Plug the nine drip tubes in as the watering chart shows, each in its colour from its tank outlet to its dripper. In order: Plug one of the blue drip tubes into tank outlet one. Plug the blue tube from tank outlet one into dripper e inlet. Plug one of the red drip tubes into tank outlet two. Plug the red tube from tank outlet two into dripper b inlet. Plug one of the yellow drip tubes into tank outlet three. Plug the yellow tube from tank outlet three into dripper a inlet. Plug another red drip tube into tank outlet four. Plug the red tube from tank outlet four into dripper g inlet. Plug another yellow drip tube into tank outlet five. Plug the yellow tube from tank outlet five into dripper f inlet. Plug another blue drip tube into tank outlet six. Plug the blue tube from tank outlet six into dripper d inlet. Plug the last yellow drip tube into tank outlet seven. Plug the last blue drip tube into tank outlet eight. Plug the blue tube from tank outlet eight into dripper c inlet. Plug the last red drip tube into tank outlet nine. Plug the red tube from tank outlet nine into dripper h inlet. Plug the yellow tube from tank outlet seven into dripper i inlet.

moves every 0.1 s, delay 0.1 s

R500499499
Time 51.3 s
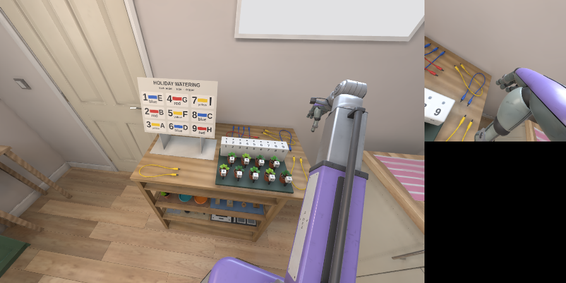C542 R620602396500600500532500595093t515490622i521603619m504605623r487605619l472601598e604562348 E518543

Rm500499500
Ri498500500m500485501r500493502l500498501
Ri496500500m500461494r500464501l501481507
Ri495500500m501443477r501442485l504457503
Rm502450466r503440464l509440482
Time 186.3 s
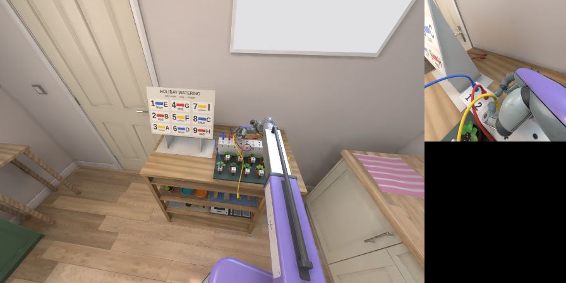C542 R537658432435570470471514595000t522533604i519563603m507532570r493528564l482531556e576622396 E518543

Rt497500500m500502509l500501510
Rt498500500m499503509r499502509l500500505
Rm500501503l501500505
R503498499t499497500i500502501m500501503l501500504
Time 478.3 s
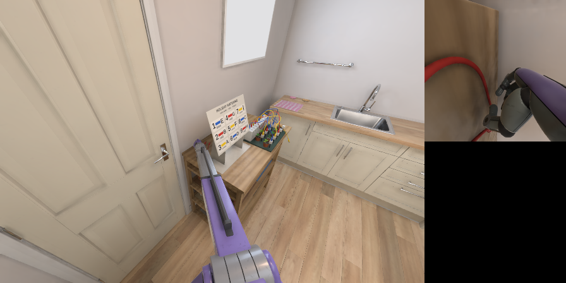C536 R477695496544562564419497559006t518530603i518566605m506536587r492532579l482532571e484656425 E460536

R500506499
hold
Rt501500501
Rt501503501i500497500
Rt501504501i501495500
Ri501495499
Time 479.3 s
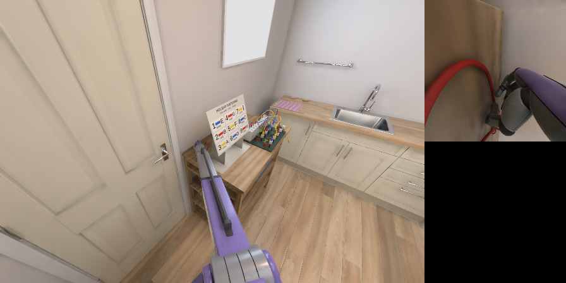C536 R477696496544562565419496559000t517534604i519561605m506536586r492532579l482532571e484658425 E460536

Ri501495498
Rt500503500i500495498
Rt500503500i500495498
Rt501503500i501496499
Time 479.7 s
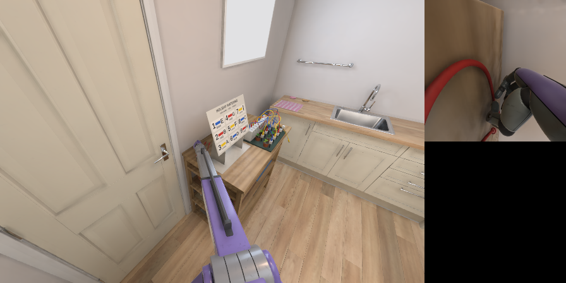C536 R477696496544562564419496559000t517537604i519557603m506536586r492532579l482532571e484658425 E460536

Rt501503500i501496499
Rt501503500i501496499
hold
Rt500503500i500495498
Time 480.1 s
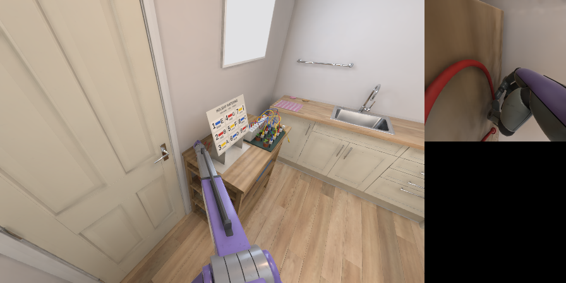C536 R477696496544562565419496559000t517540604i520555603m506536586r492532579l482532571e484658425 E460536

hold
Rt501500499i501498498
Rt501503497i501495496m500499498r500499497l501500498
Rt502506496i502492495m500498496r500499496l501499496
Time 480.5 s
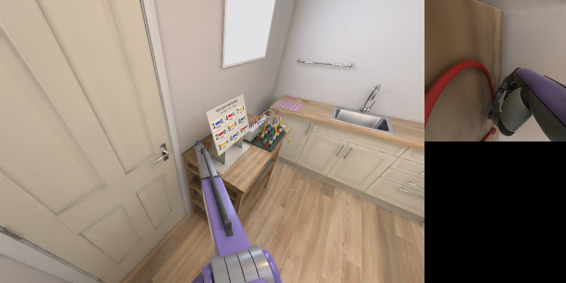C536 R477696496544562565419496559000t517540604i519555604m506536586r492532579l482532571e484658425 E460536

Rt502508496i502492495m500498496r500499496l502499496
R498501496m500498496r500499496l502499496
R493502490m500498496r500499496l502500496
R487502485m500499496r500499496l501499496
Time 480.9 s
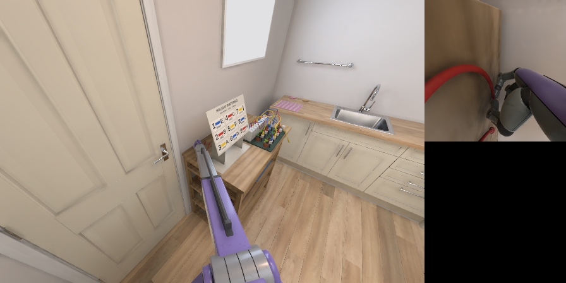C536 R476695496544562565419496559000t519539603i525554603m506534582r492530574l483531565e483657425 E460536

R483502480m501499496r500499496l501499496
R481502478m501499496r500499496l500499496
R480502477m500499496r500499496
R479502477m500499496r500499496l500500498
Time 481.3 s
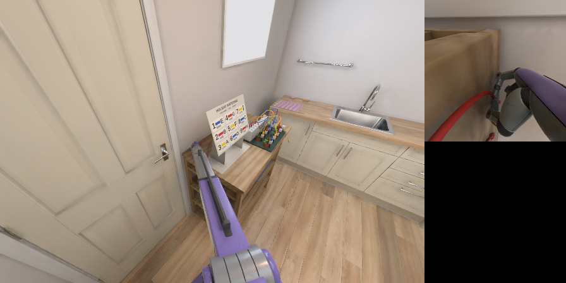C536 R470695489544563565419496559000t519539603i525554603m507532576r492529570l484530560e477657417 E460536

R479502477m500500496r500499496l500501498
R481502479r500500496
R485502483m500500497
R490502488t499507497i496495496m500501500r500500499l500500501
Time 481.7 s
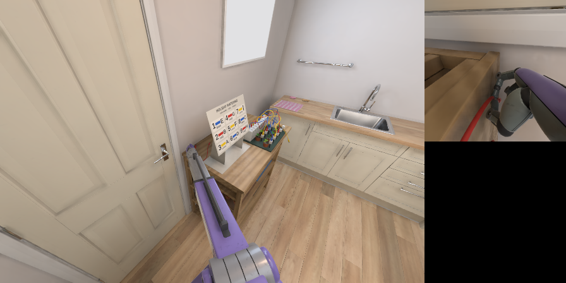C536 R463695481544562565419496559000t519539603i525554603m507532572r492528566l483531557e472656411 E460536

Rt499500499i494502499m500501506r500500503l500501504
Rt499493500i494509501m499503513r499501506l499501508
Rt500490501i496511502m499503513r499501506l500500508
R500499499t500491501i498510502m499503509l500500506
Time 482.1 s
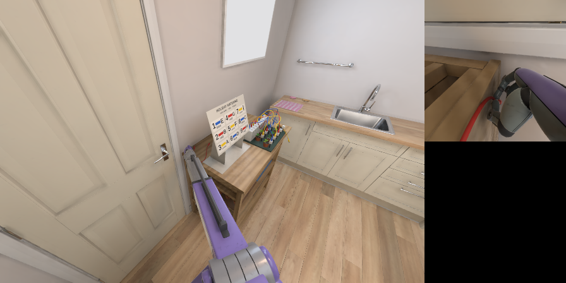C536 R460696478544562564419497559000t518536603i519559603m506534581r492529570l482531562e470657408 E460536

Rt500496501i499505501m500501503r500501503l500501504
Rt500499500m500501501r500501503l500502504
Rr500501503l500501502
R501494499r500501503l500501502
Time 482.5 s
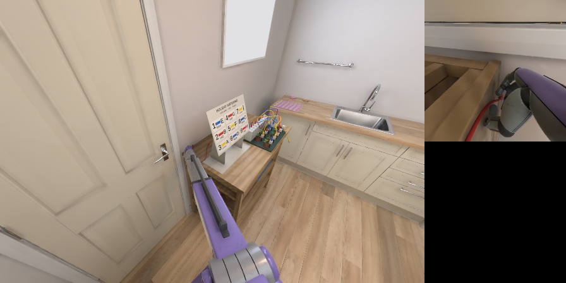C536 R460696478544562564419497559006t518530604i518566605m506536586r491531576l482532568e470657408 E460536

R501484499
R505476503l500500503
R512474508500499500500
R520479515500497500500i500499500l500500501
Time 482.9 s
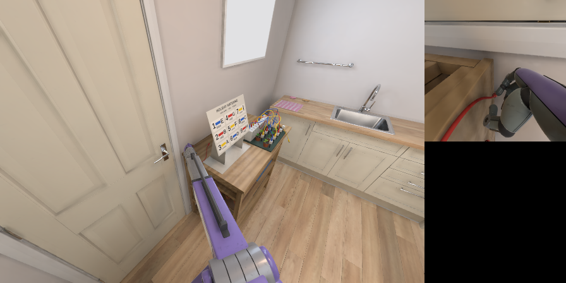C536 R462689480544562565419497558007t518530604i518566605m506536586r491531578l482533570e472650409 E460536

R527488520501496500500l500500501
R531494523501496500500
R533497523500496500500
R530497521500496500500
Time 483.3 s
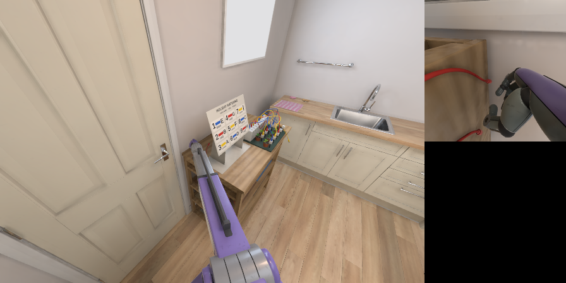C536 R473685488540562567416497554006t518530604i518566605m506536586r491531578l481532571e483648417 E460536

R524498517l501500500
R516498511500498500500
hold
hold
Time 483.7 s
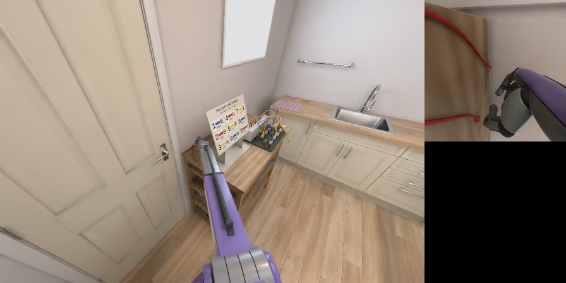C536 R480685493538563568414497551006t518530604i518566605m506536586r491531578l482532570e490648422 E460536

hold
R503500505501505500500
R507501512501511499500
R511501520501516499500
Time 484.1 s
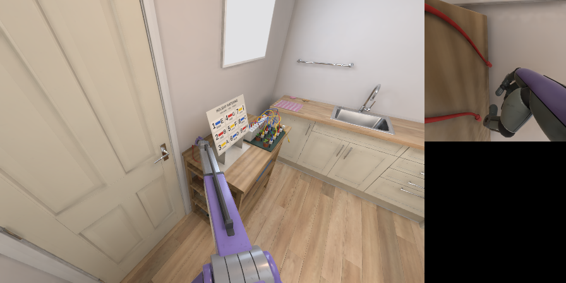C536 R481685495543562566418497557006t518530604i518566605m506536586r491531578l482532570e488648424 E460536

R515501523501517499500
R519500524502516499500
R523500522502513499500
R522500517501509500500
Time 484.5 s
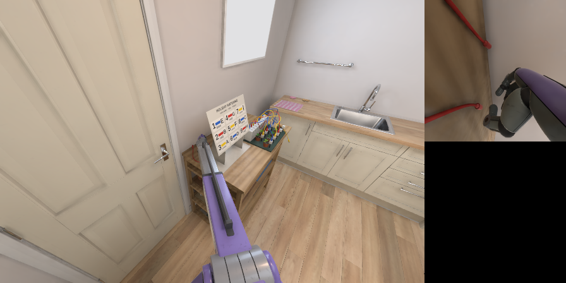C536 R489686504556560556431497573006t518530604i518566605m506536586r491531578l482532570e486650433 E460536

R517500512500506500500
R509500506
R504499502
hold
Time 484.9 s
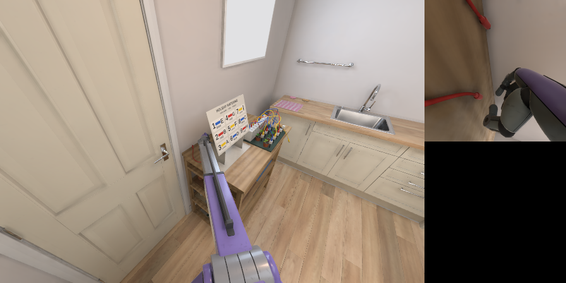C536 R493687508559561553435497576006t518530604i518566605m506536586r491531578l482532570e488650437 E460536

hold
hold
R501509500501499500500t500498500i500502500
R502518502501498500500
R502521502500498500500
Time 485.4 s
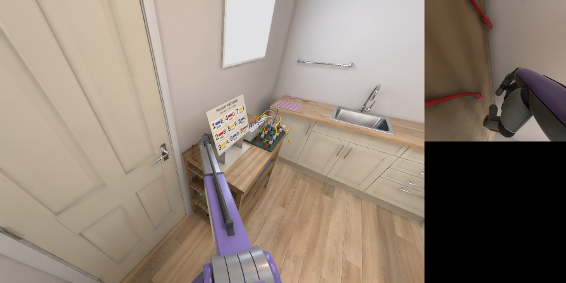C536 R493690508559560554434496575008t518528604i518567605m506536586r491531578l482532570e488653437 E460536

R501517500
R500514499
R500511499
R500506499
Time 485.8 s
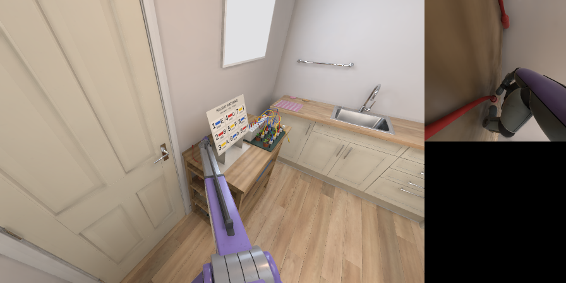C536 R493696509558560555434496575009t517528603i518568605m506536586r491531578l482532570e489659438 E460536

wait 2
Rt501503501i500497500
Rt502504501i501495500
hold
Rt502503500i501495499
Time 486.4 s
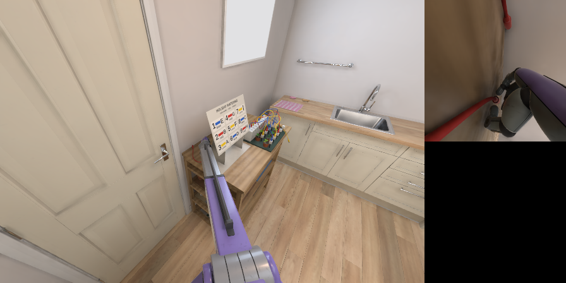C536 R493696509558560555434496575007t516530604i517567605m506536586r491531578l482532570e489659438 E460536

Ri501495499
Rt502502500i501495499
Rt502502500i501495499
Rt501503500i501495498
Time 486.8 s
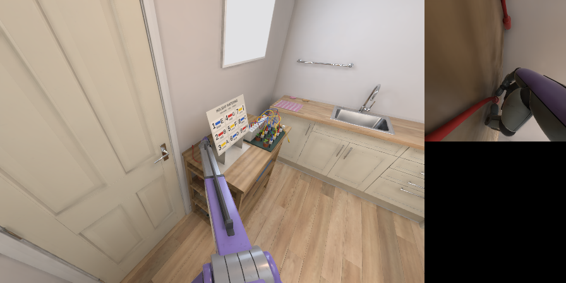C536 R493696509558560555433496575003t516532604i518565606m506536586r491531578l482532570e489659438 E460536

Ri501495498
Rt501503500
Rt501498500i501495499
Rt502502499i501496498r500500499
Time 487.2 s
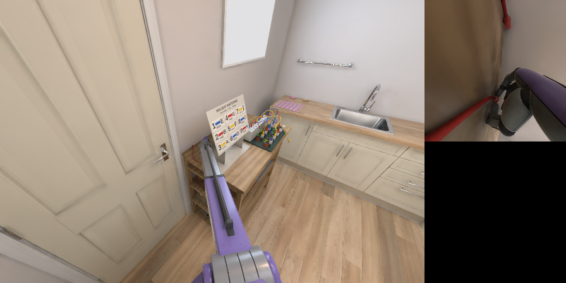C536 R493696509558560555433496575001t516534604i518564605m506536586r491531578l482532570e489659438 E460536

Rt502510494i502488493m500499497r500499496l501499497
Rt503518489i504481487m500498496l501499496
R501499499t503518489i504481487m500498496r500499496l502499496
R501495499500500500500t503517491i505481487m500498496r500499496l502500496
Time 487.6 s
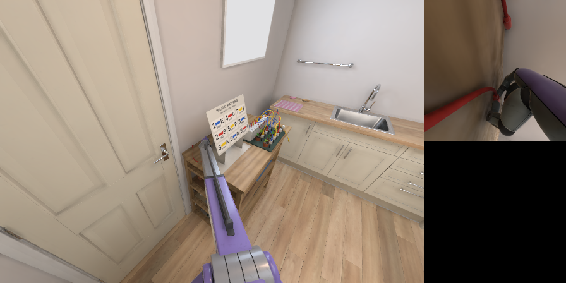C536 R493696509558560555434496575000t517538601i519561603m506535583r492530575l482531567e489659438 E460536

R498487497i504481487m500498496r500499496l502500496
R493478492t502516490i504482488m501499496r500499496l501499496
R486476485t500512493i503486492m501499496r500499496l500499496
R481479479t499507495i502491495m500499496r500499496l500499496
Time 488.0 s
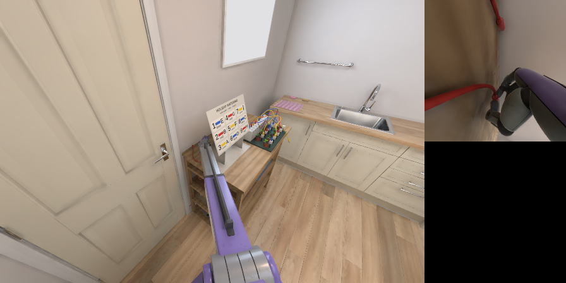C536 R492692507558560555433496575000t519538603i519560604m507533579r492529572l484531562e488655436 E460536

R478483475m500499496r500499496
R477484473t500507496m500499496r500499496l501500498
R482488478m500499496r500500496
R490493488
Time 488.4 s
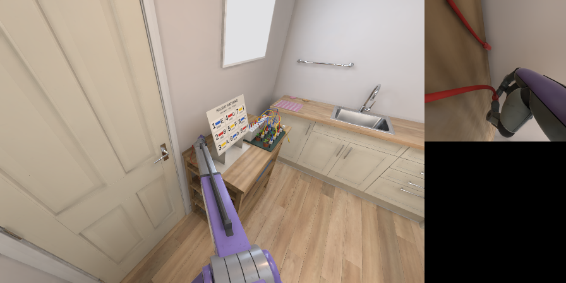C536 R483685497558560555433496574000t518537602i519560604m507532573r492528567l484530558e479648425 E460536

Rm500501498r500500497l500501499
hold
hold
R496489494500500501500
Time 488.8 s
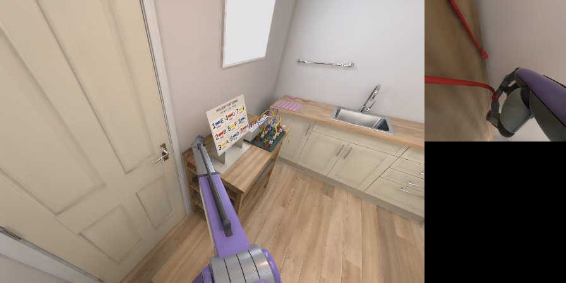C536 R481684496558560555434496575000t518537602i519560604m507532571r492528565l483531556e479648425 E460536

R492478488501500503500
R490471485502500504500
R490470485502500504500
R490470484502500503500
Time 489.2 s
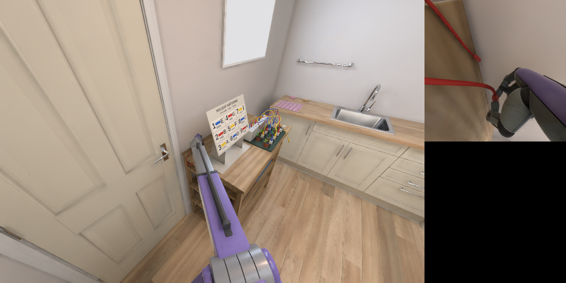C536 R479677492556561556434493574000t518537602i519560604m507532571r492528565l483531556e478642421 E460536

R489467482502500504500
R486460479502500505500
R483454476502499506500
R483451473502500507500
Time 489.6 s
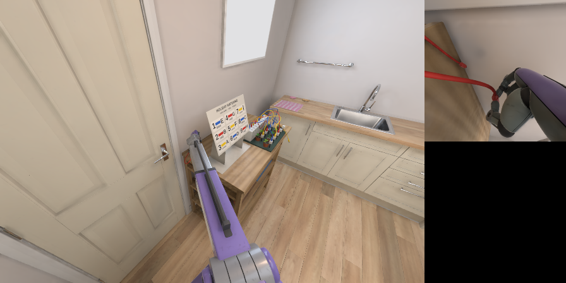C536 R474664486552563557434487574000t518537602i519560604m507532571r492528565l483531556e475632413 E460536

R484450472501500509500m500500499r500501498
R483450472500500510500t501509495i502489493l500500501
R484451472500501511500t501511494i502487492
R485451471499501512500t501513493i502485490
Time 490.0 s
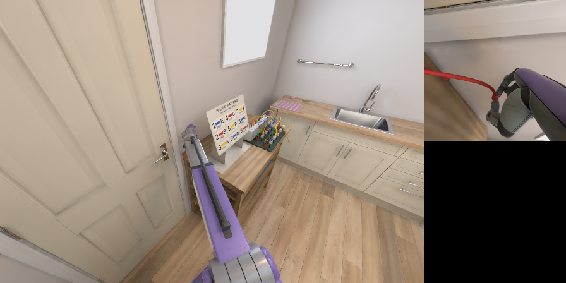C536 R465643474544569558436478574000t518537602i520560604m507533570r492529564l483531556e472612400 E460536

R486451471497501513500t502515491i502484488
R486451470496500513500t502517489i502482486
R487452470495500514500t503518488
R487453468494500515500t503520487i505480485
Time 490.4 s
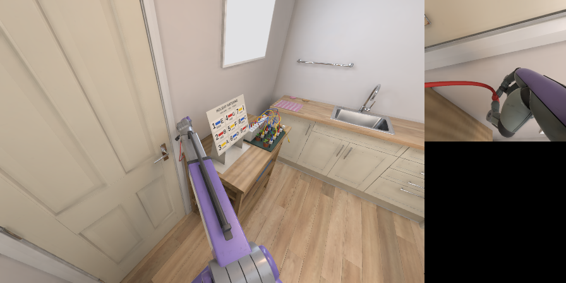C536 R460627464533576556441471575000t517537603i519559604m507532570r492529564l483531556e471599393 E460536

R487455467492499516500
R488458466491499516500
R489462465490498516500
R489467464488497516500
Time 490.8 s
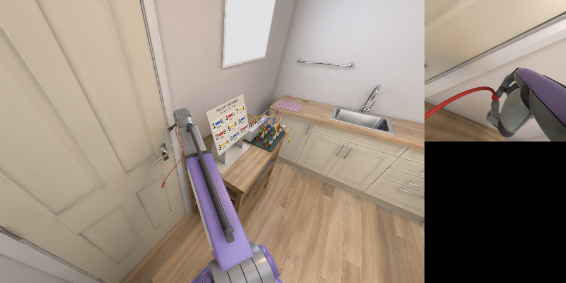C536 R453608449513587547448466578000t518537603i519559604m507532570r492529564l483531556e474579382 E460536

R490471464487496515500
R490475464487496514500
R490479463486495513500
R491483463485494513500
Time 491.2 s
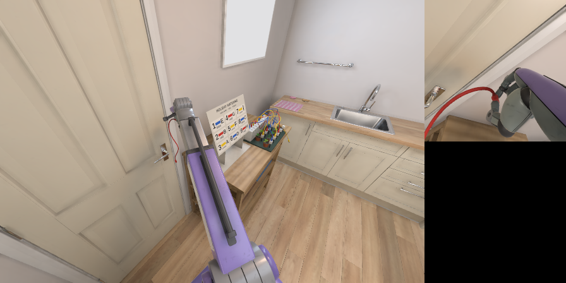C536 R448597434493595532450469581000t518537603i519559604m507532570r492529564l483531556e477568376 E460536

R491487463484493512500
R492490463484492511500
R492493463484492510500
R492494463484491510500
